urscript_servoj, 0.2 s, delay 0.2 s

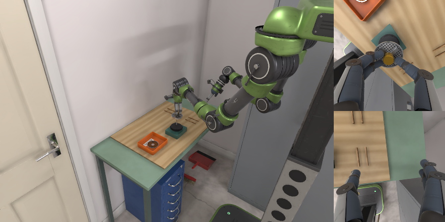R joints 26 2 103 40 -98 65, 530 -346 1024, 41 -11 -91, -3 -99 11, 126, tips 0 -75 145, 12 74 147, -12 74 146. L joints -25 23 78 14 -64 159, 609 -47 1028, -1 0 -100, 72 -69 -1, 25, tips 0 22 145, 12 -21 147, -12 -21 147. Torso joints 812. Base. Camera -57 962 1795, 50 -68 -53, -80 -60 2
servoj([0.4458, 0.0424, 1.7976, 0.7044, -1.7178, 1.1273]) # right
rq_move(0) # right
set_thumb([0.000, -0.075, 0.145]) # right
set_index([0.012, 0.074, 0.147]) # right
set_middle([-0.012, 0.074, 0.146]) # right
servoj([-0.4277, 0.4024, 1.3640, 0.2429, -1.1137, 2.7699]) # left
rq_move(204) # left
set_thumb([0.000, 0.022, 0.145]) # left
set_index([0.012, -0.021, 0.147]) # left
set_middle([-0.012, -0.021, 0.147]) # left
set_torso([0.812])
set_base([0.000, 0.000, 0.0000])

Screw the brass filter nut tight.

set_thumb([0.000, -0.075, 0.146]) # right
set_index([0.012, 0.074, 0.146]) # right
servoj([-0.4460, 0.3964, 1.3724, 0.1431, -1.0847, 2.9218]) # left
set_base([0.000, 0.000, 0.0001])
